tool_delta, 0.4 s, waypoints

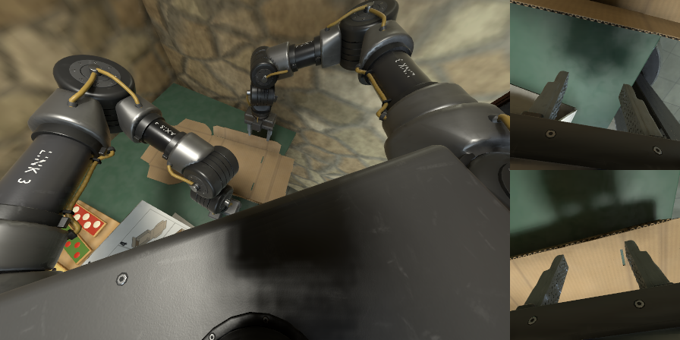R 16 584 442, -2 100 -2, 94 2 -35, 70. L -102 583 125, -2 100 2, 94 2 -35, 62. Base. Head -19 65. Camera 676, 0 90 43, 100 0 0

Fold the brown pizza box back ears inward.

R525377506507493497485 L517382507507507497495 B500500500
